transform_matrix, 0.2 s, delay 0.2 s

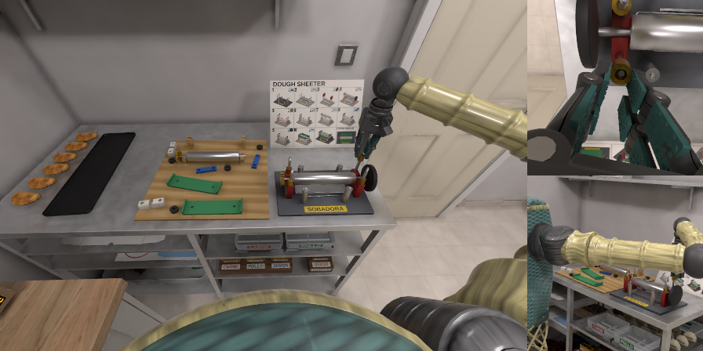R 571 -546 1030, 0 0 -100, 54 84 0, 20. Base. Head -19 45. Camera 127 -27 1499, 66 -23 -71, -32 -95 0
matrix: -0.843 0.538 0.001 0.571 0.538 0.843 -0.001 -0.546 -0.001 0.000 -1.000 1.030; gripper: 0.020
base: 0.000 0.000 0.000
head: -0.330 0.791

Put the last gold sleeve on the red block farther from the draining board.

matrix: -0.843 0.538 0.003 0.571 0.538 0.843 -0.001 -0.547 -0.003 0.000 -1.000 0.986; gripper: 0.011
